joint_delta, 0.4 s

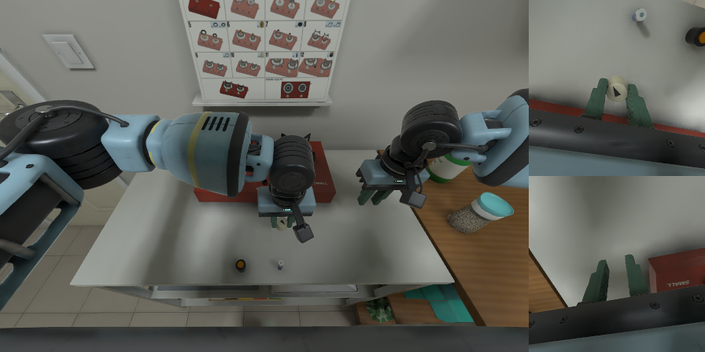R joints 137 56 -108 118 -87 80 -119, 462 -261 104, 1 0 -100, -1 100 0, 24. L joints 124 7 -98 101 89 -82 95, 419 -44 67, 0 0 -100, -1 100 0, 27. Torso joints 315. Base. Head 0 50. Camera 220 -1 483, 64 0 -76, 0 -100 0

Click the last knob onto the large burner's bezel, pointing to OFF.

R485476481597464474762500 L526595520482532473217473 B500500500 E500499
